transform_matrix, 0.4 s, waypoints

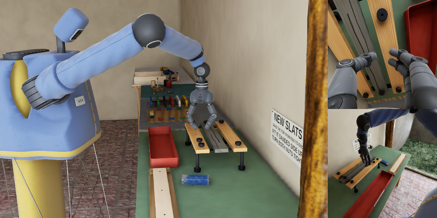R 714 84 170, -1 0 -100, -100 4 1, 32, tips 0 -28 177, 15 27 178, -15 27 178. Base. Camera 926 -1608 650, -22 95 -23, 97 22 -3
matrix: -0.042 -0.999 -0.008 0.714 -0.999 0.042 0.005 0.084 -0.004 0.008 -1.000 0.170; gripper: 0.032; thumb: 0.000 -0.028 0.177; index: 0.015 0.027 0.178; middle: -0.015 0.027 0.178
base: 0.000 0.000 0.000

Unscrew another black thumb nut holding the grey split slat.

matrix: -0.673 -0.740 -0.007 0.713 -0.740 0.673 0.009 0.139 -0.002 0.011 -1.000 0.169
